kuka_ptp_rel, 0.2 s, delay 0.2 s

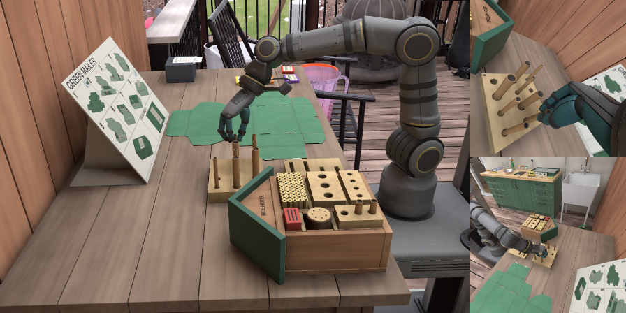R joints -16 1 -30 101 32 54 -58, 486 -18 940, 0 0 -100, 87 50 0, 5, tips 13 31 105, 18 47 105, 3 51 105. Torso joints 378. Base. Camera 483 894 1400, 1 -87 -49, -100 1 -3

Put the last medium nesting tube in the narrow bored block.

PTP_REL {A1 0.02, A2 -0.10, A3 -0.01, A4 -1.27, A5 -0.56, A6 1.15, A7 0.86}
GRIP(0.5)
